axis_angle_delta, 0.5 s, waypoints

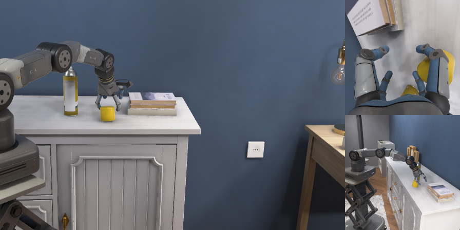R 659 169 946, 47 26 -85, -87 28 -40, 75, tips 0 -44 123, 45 0 123, 0 44 123, -44 0 123. Camera -658 -1117 1462, 77 57 -29, 61 -79 5

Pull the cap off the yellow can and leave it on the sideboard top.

position: -0.5 -0.4 -0.2; rotation: -0.56 0.83 0.04 1.7; gripper: 7.5; thumb: 0.0 0.0 0.0; index: 0.0 0.0 0.0; middle: 0.0 0.0 0.0; ring: -0.1 0.0 0.0
